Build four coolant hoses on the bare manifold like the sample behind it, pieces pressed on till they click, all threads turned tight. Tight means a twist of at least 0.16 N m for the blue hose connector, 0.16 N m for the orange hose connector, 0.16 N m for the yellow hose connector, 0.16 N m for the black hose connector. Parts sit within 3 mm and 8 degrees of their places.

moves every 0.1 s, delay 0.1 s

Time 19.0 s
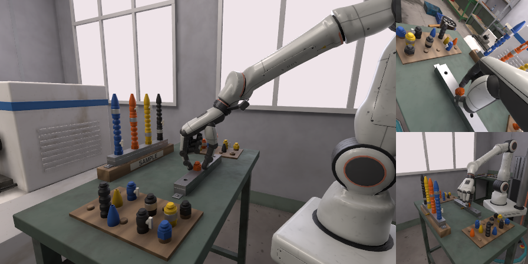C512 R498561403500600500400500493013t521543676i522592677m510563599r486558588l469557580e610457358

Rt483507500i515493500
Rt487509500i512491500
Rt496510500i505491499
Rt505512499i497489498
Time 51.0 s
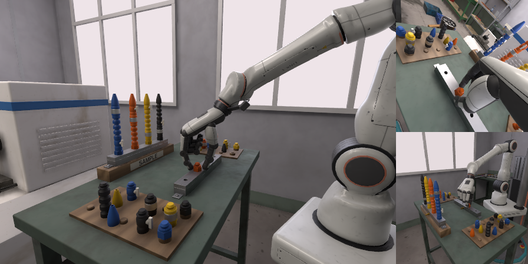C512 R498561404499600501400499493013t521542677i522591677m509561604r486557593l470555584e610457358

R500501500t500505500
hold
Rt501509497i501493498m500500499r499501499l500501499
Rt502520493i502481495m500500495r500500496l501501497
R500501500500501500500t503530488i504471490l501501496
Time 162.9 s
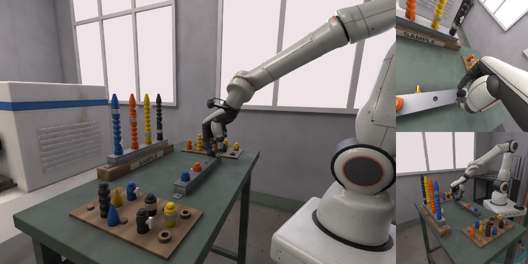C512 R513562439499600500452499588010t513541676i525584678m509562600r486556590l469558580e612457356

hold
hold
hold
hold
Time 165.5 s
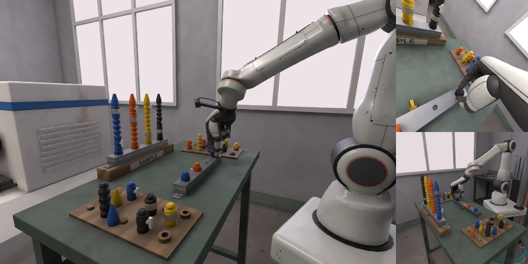C512 R515561440500600500482500598009t516543676i523585678m509562591r486559581l469559573e608457360

R501499500500500500500
Rt512532490r499502499l500500499
hold
hold
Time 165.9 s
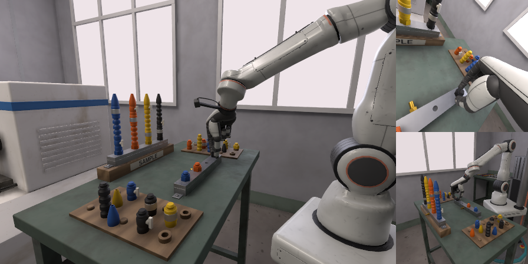C512 R515561440500600500484500599010t517543676i523585678m509564589r485560580l469559573e608457360

hold
Rt512530490i505473490
R500499500500498500500t506515496i502487496
R500498500500494500500t499500500i499500500
R499498500500492500500t499499500i499501500
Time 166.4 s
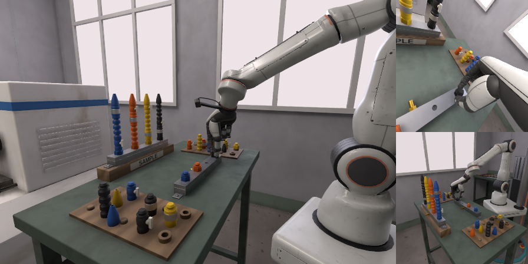C512 R515561440500600500481500598011t518543676i524585678m509564589r485561580l468559572e608457360

R500496500500494500500t499499500i499502500
R501487500500502500500t500499499
R502477501500511501500t500497499i499503499
R507472508500513500500t502493500i499509500m500501504r500500504l500499502
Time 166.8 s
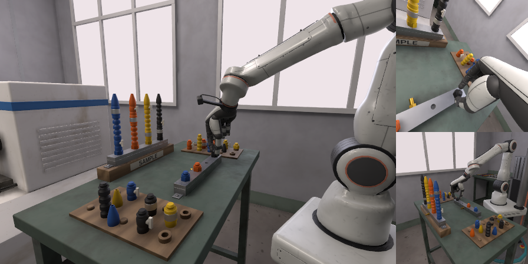C512 R515557440500600501479499598014t517541676i523587678m509564589r485561580l468559572e610457359

R514472517500511500500t503495501i499509500m500498509r500497508l501497508
R522479528499510500500m500499506r500498505l501498505
R528486536499511499500t502500500m499498509r500497508l502498508
R531494540500512499500m499499507r500498506l501499506
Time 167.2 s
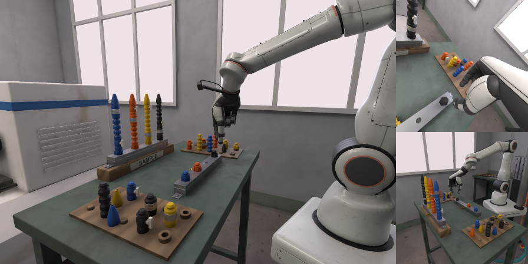C512 R522547449499600500496500600023t520535677i522597678m509563596r485559586l469557578e610457358

R532497541501513499500m499499507r500499506
R533499539501513499500
R532500539501512499500m500500503r500500502l501500501
R531504539501512499500
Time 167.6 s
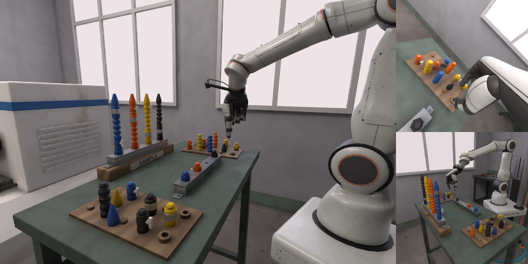C512 R533546464499600499512501599022t521536676i522597678m509561603r485558592l469555584e605457360

R530507538501512499500
R524511530501510499500m500501501
R516513519501508499500
R509509510
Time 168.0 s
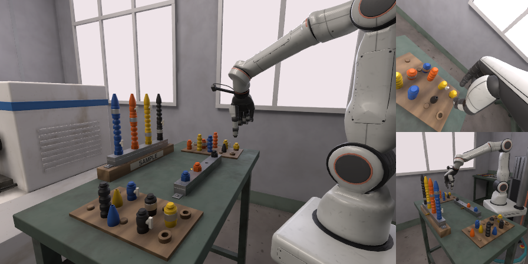C512 R546549481499600498529502596022t521536676i522597678m509561605r486557594l470555584e599456366

R504504503
hold
R500500499501500500500
hold
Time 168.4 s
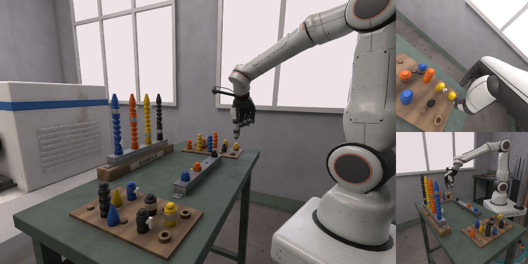C512 R547551482500600499532501595022t521536676i522597678m509562606r486557594l470555584e597456368

hold
R500511500
R500522500
R500527500
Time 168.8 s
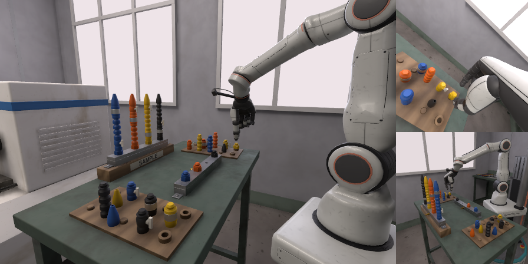C512 R547555482500600500532500595022t521536676i522597678m509562606r486557594l470555584e597456369

R501524499t501502500i500497500
R501518499501500500500t501504500i500495500
R501511499
R500505500t500504500i500495500
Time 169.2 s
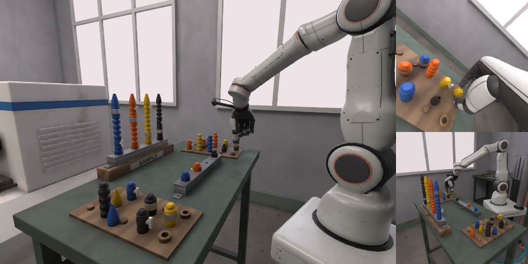C512 R547564482500600500532500595018t521538676i522594678m509562606r486557594l470555584e595457372

Rt500503500i500495500
Rt500503500i500495500
Rt500503500i500494500
Rt500504500i500494500
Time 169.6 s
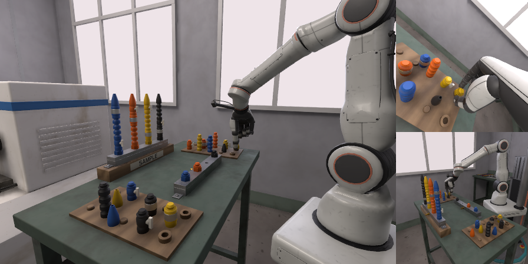C512 R547565482500600500532500595012t522542676i522589678m509562606r486557594l470555584e595457372

Rt500499500i500499500
Rt500506498i501493497m500500498r500500499l500500499
Rt501513496i502487495m500499495r500500496l501500496
Rt502519495i503482494
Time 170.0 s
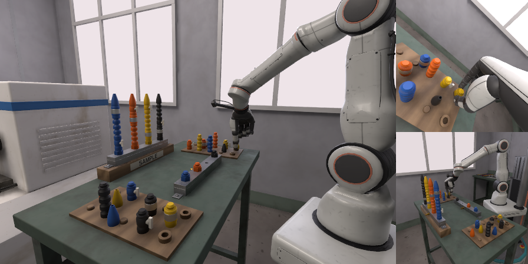C512 R547565482500600500532500595010t521542676i522586678m509562605r486557593l470555584e595457372

Rm500500495r500500496l501501496
R500498499m500500495r500500496l501501496
R501487498500499500500r500501496
R501476494500497500500m500500496r500501496l501501497
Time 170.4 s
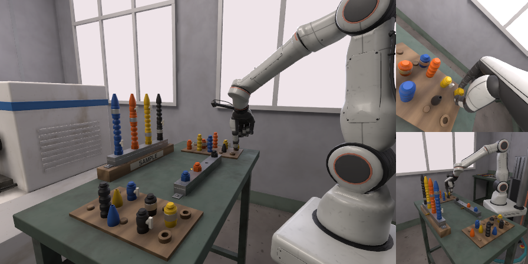C512 R547564482500600500532500595008t522544676i523586678m509562598r486557587l470556579e595457372

R499473477500492500500m500500496r500501496l500501497
R496477460500487500500
R491482450500485500500m500500496r500501496l500501497
R486487448499484500500m500500496
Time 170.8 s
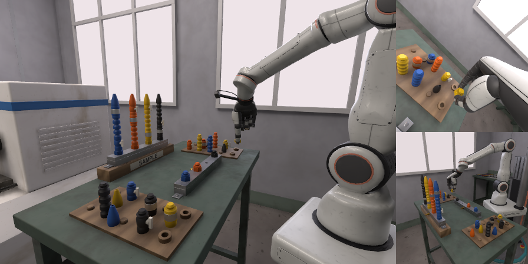C512 R546554470500600501518499598008t522544676i523586678m509562594r486558583l470558575e603456361

R481491449498484500500
R476493451498484500500m500501497r499502498l500501499
R472494453498485500500
R468495455498484500500
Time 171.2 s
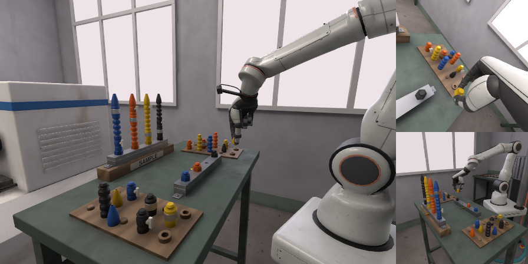C512 R537550449501600502495498600009t522544676i523586678m509563590r486559580l469559573e617459349

R463496457498484501500
R460499461498484501500
R458502466498484500500
R456504470498484501500
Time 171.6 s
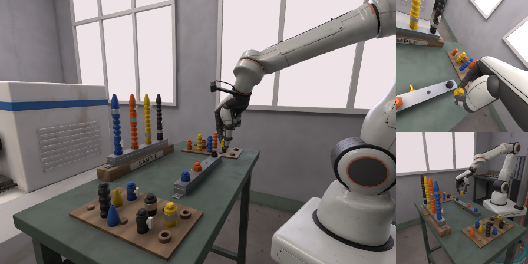C512 R522548430501600502472498596009t522544676i523586678m509563589r485560580l469559573e625461351

R461508478498486501500
R470511486498490501500
R483509493498494501500
hold
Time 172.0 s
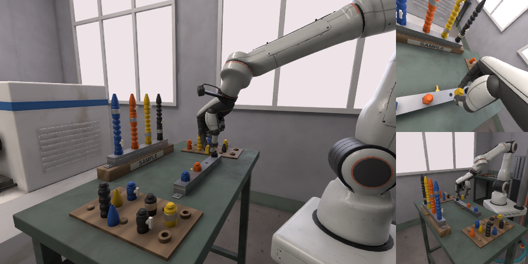C512 R507552421502600501455500589009t522544676i523586678m509563589r485560580l469559573e619459357

hold
hold
hold
R500500500500500501500
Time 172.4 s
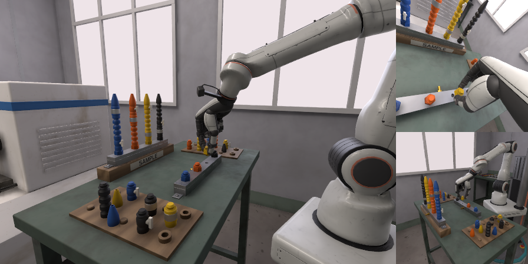C512 R507552421501600500454500589009t522544676i523586678m509563589r485560580l469559573e618458357

R500504501
R500512501500501501500
R500517501
R500514500
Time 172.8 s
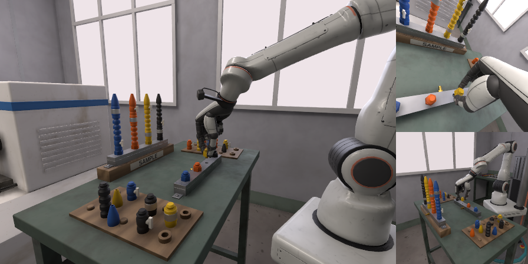C512 R507556422500600500455500589009t522544676i523586678m509563589r485560580l469559573e617458358

R500508500
R501507500
R501505500
R501504500
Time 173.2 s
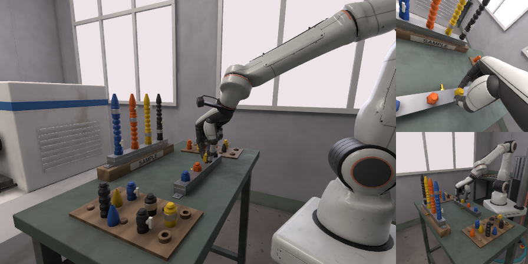C512 R507560422499600500455500589009t522544676i523585678m509563589r485560580l469559573e616458358

R500503500t503518495i502484495m500501500r500501499
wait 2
Rt501506498i501494498m500499502r500499502l500500501
Rt500496500i500504500m500499503r500499503l500499503
Rt498495500i502504500m500499504r500499504
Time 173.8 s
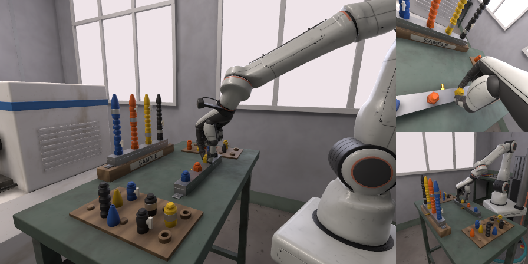C512 R507561421499600500455500589009t521544676i522586678m509564589r486561580l469559573e615458359

Rt492498500i508502500m500500504r500499503l501499503
Rt486503500i514497500m500500503r500499503l501500502
Rt483508500i515493500m500500503l501500502
Rt489509500i510492500r500500502l501500502
